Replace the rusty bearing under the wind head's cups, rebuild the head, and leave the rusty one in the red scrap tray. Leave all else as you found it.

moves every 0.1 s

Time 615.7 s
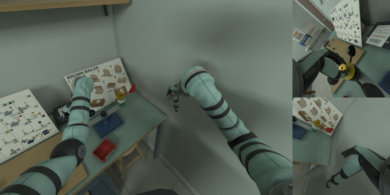C544 R530597344499600499484500599081t513490603i518589604m503590605e585601295 L407627346500600500586500552017t512476604i520449605m505445606e440595285

hold
L500499499t500487496i499503499m500510496
Lt500490497m500508497
Lt500497499i500501500m500503499e494500500
L500499499500502500500t500501500i501500500m500499500
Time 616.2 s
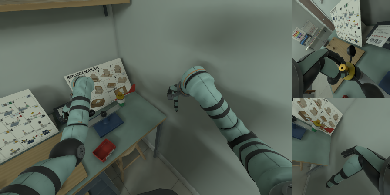C544 R530597344499600499484501599081t513490603i518589604m503590605e585601295 L407626346500600500586501551019t511477604i520448605m505444606e439595285

L500499499500509500500t500501500i500499500
L500499499500518499500t500502500i500498500m500499500
L499498499500532499500t500503500i500497500m500498500e485525480
L498498499501544500500t500504500i500496500m500496500
L499499498501549500500
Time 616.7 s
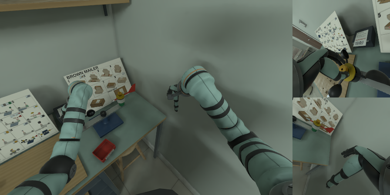C544 R530597344499600499484501599081t513490603i518589604m503590605e585600295 L406626346500600500600500498027t512481604i520444605m505440606e431606276

L500499497500550500500t500502500m500498500e447516468
L499499498500551500500
L499500498499551499500t501500500i500499500m500500499
L499499498499551498500i500499500
L498498499500551498500t500499500
